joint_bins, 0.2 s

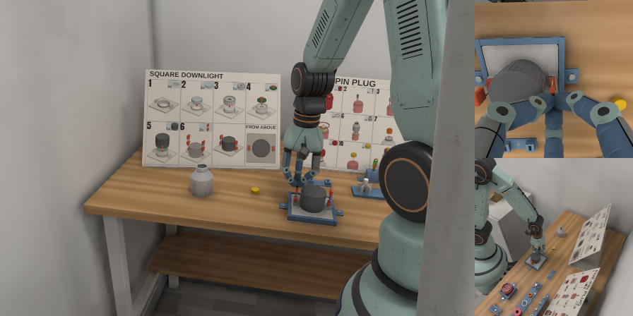R joints 29 5 138 10 29 -36, 253 -153 81, 1 0 -100, 100 -4 1, 0, tips 0 -8 147, 8 4 147, -6 3 146. Torso joints 220. Base. Camera -69 547 497, 53 -73 -43, -79 -61 5

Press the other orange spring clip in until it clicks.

128 132 128 129 126 133 0 128 130 128 126 127 127 129 127 127 128 128 128 128
